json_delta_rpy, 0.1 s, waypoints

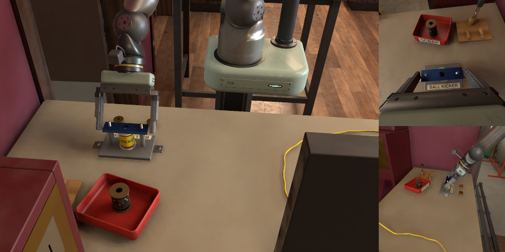R 513 -253 62, 58 2 -81, 2 -100 0, 110. Camera 1155 -41 601, -77 -8 -63, -11 99 1

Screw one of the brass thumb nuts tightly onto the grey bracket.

{"arm": {"position": {"x": -10.5, "y": 3.8, "z": 40.0}, "rotation": {"roll": -10.5, "pitch": 6.1, "yaw": 16.6}}}
